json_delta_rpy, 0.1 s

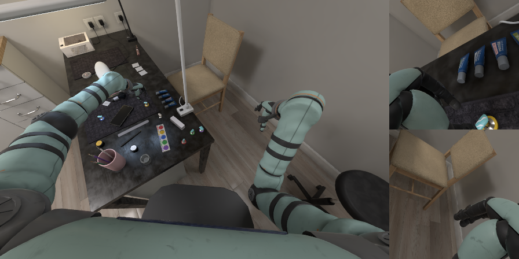R 446 -230 190, 0 0 -100, 100 0 0, 81, tips 13 -10 103, 18 89 104, 3 90 105. L 648 351 71, -1 0 -100, -94 34 1, 14, tips 13 -21 104, 13 -58 106, 5 -37 62. Base. Head 4 53. Camera 122 7 620, 51 4 -86, 7 -100 -1

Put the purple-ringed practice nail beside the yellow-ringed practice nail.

{}
